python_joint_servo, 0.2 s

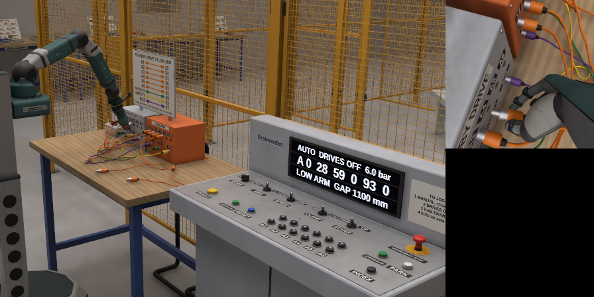R joints -15 61 90 11 128, 661 174 980, 46 61 -64, -11 -68 -73, 4, tips 18 33 124, 26 60 126, 7 45 63. Torso joints 867. Base. Camera -905 -2778 1824, 58 76 -28, 80 -60 2
arm.servo_j([-0.253, 1.063, 1.568, 0.187, 2.230])
arm.gripper.move(0.004)
arm.move_thumb(0.018, 0.033, 0.124)
arm.move_index(0.026, 0.060, 0.126)
arm.move_middle(0.007, 0.045, 0.063)
torso.move(0.867)
base.move(0.000, 0.000, 0.000)

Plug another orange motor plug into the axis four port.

arm.servo_j([-0.252, 1.063, 1.569, 0.181, 2.196])
arm.gripper.move(0.000)
arm.move_thumb(0.020, 0.056, 0.114)
arm.move_index(0.021, 0.034, 0.114)
